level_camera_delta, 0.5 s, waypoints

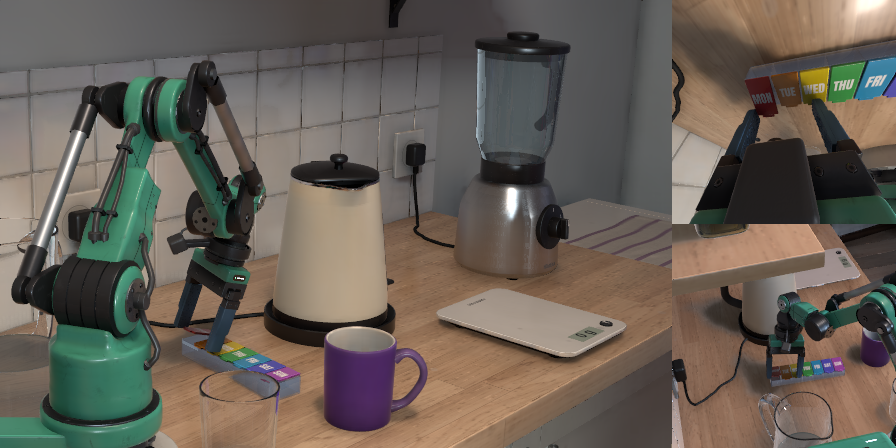R -151 497 1304, -30 95 -9, 64 13 -76, 61. Camera 1450, 1 26 96, 100 -4 0

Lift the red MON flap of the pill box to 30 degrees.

R502500501510505509496
